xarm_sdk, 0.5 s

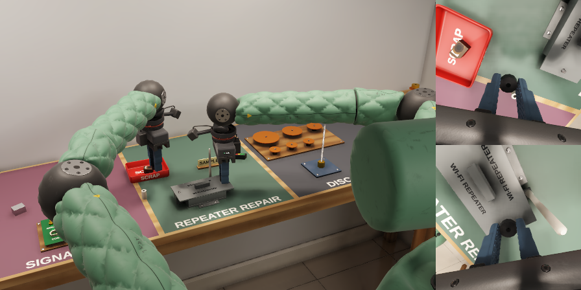R 816 -308 828, 0 0 -100, 85 -53 0, 24. L 953 -170 862, 0 0 -100, -99 15 0, 24. Camera -88 461 1560, 68 -56 -47, -64 -76 -2
right.set_servo_cartesian([816.1, -307.7, 828.4, 180.0, -0.1, 58.2])
right.set_gripper_position(183)
left.set_servo_cartesian([953.4, -169.7, 861.7, 179.9, -0.2, -98.5])
left.set_gripper_position(183)

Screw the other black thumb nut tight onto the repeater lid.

right.set_servo_cartesian([816.1, -307.7, 829.4, 180.1, -0.1, 58.3])
right.set_gripper_position(299)
left.set_servo_cartesian([953.3, -169.5, 861.8, 179.9, -0.2, -98.5])
left.set_gripper_position(0)
